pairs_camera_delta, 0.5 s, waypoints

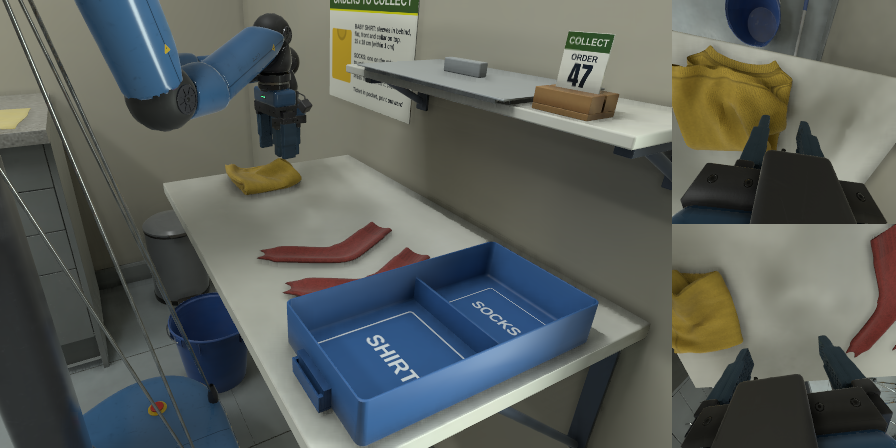R -126 -165 995, -1 90 43, 57 36 -74, 89. L -130 -196 1236, -1 90 44, 88 -20 43, 38. Base. Camera 1257, 1 -90 -44

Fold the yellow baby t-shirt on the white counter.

R: position x=+0 y=+0 z=+0 | L: position x=-2 y=+31 z=+14 rotation rx=-0.1 ry=+2.1 rz=+1.2 | base forward=+0 left=+0 turn_left=+0.0
